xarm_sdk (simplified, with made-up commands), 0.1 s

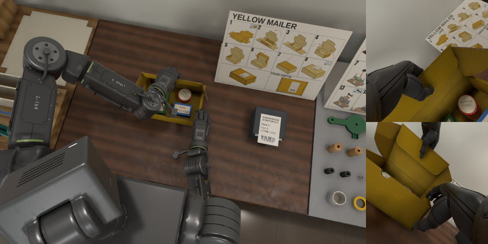R 406 -122 841, 59 9 -80, 80 2 60, 61, tips 13 3 105, 18 76 105, 3 78 105, -10 76 102, -23 77 91. L 505 -20 954, 40 -10 -91, -89 21 -41, 6, tips 14 -31 103, 18 -51 105, 3 -49 104, -10 -49 101, -23 -47 92. Base. Camera 104 -131 1830, 28 6 -96, 20 -98 0
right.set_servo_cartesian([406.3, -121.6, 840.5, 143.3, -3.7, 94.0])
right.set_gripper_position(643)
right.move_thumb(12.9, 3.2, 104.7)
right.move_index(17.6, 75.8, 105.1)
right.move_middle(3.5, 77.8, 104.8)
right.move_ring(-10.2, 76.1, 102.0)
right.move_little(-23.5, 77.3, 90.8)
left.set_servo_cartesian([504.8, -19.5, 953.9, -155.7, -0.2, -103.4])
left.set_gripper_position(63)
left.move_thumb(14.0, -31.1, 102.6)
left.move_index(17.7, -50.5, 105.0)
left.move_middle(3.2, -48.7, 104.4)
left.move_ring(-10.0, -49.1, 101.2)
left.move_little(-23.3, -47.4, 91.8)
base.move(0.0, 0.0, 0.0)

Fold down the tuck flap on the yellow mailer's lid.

right.set_servo_cartesian([404.6, -122.0, 832.6, 144.9, -3.9, 93.7])
right.set_gripper_position(488)
right.move_thumb(13.0, 3.2, 104.6)
right.move_index(17.6, 74.9, 105.0)
right.move_middle(4.0, 48.7, 98.1)
right.move_ring(-10.3, 76.6, 102.0)
left.set_servo_cartesian([506.1, -20.4, 951.5, -155.8, -0.1, -103.4])
left.set_gripper_position(100)
left.move_thumb(13.0, -26.1, 103.6)
left.move_index(17.7, -48.5, 104.0)
left.move_middle(3.2, -49.6, 104.3)
left.move_ring(-10.0, -51.1, 102.2)
left.move_little(-23.2, -47.4, 91.8)
